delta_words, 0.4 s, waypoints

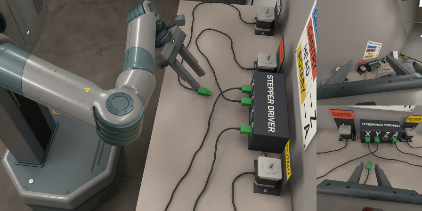R 94 810 701, 61 76 -23, -35 0 -94, 44. L 142 538 1075, 52 7 -85, -75 -44 -50, 128. Camera 870, -3 80 60, 100 3 0

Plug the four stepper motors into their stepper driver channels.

R right 13 down 39 near 6 ccw 1 L right 0 tipaway 0
